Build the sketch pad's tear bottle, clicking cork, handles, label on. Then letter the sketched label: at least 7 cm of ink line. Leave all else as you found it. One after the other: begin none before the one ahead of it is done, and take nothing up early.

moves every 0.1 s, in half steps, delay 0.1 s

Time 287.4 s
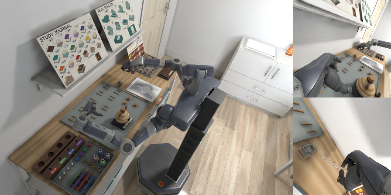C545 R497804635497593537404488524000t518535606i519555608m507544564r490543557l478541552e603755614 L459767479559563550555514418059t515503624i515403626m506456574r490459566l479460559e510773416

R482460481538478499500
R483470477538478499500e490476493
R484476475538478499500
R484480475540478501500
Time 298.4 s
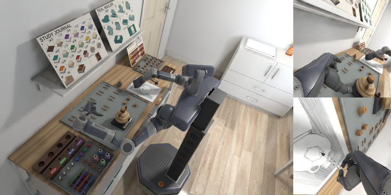C545 R524816608464562570445546431000t519535607i520555608m507544564r490543557l478541552e625792610 L459767479559563550555514418059t515503624i515403626m506456574r490459566l479460559e510773416

R514500502e513498504
R517500499
R517500496
R517500493
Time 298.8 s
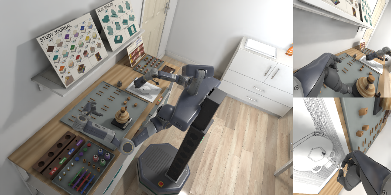C545 R526816608464562570445546431000t519535607i520555608m507544564r490543557l478541552e627792610 L459767479559563550555514418059t515503624i515403626m506456574r490459566l479460559e510773416

R514500494
R510500492
R508500491
R507500490t500504498
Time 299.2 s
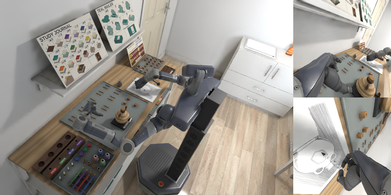C545 R528816607464562570445546431000t519535607i520555608m507544564r490543557l478541552e629793609 L459767479559563550555514418059t515503624i515403626m506456574r490459566l479460559e510773416

R505500491
hold
R504498498
R506492500
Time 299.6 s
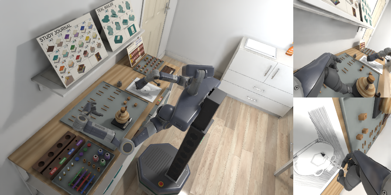C545 R529817605464562570445546431000t519535607i520555608m507544564r490543557l478541552e629794609 L459767479559563550555514418059t515503624i515403626m506456574r490459566l479460559e510773416

R504486501
R499484507
R492484515
R484490524
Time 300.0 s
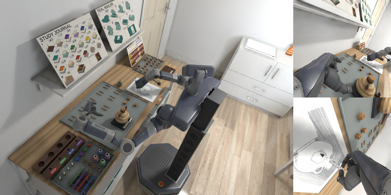C545 R529814606464562570445546431000t519535607i520555608m507544564r490543557l478541552e629793610 L459767479559563550555514418059t515503624i515403626m506456574r490459566l479460559e510773416

R480498525
R488500516
R497498506
hold
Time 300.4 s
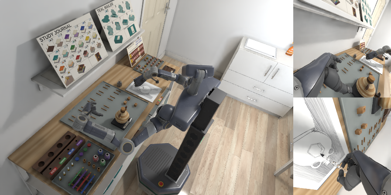C545 R525813610464562570445546431000t519535607i520555608m507544564r490543557l478541552e626791611 L459767479559563550555514418059t515503624i515403626m506456574r490459566l479460559e510773416

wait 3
R503500500
R501502499
hold
hold
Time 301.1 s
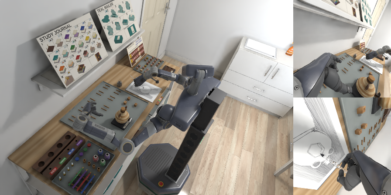C545 R525814610464562570445546431000t519535607i520555608m507544564r490543557l478541552e626791611 L459767479559563550555514418059t515503624i515403626m506456574r490459566l479460559e510773416

R503498500
hold
R504500501
R506504505
R506506505
R502506504
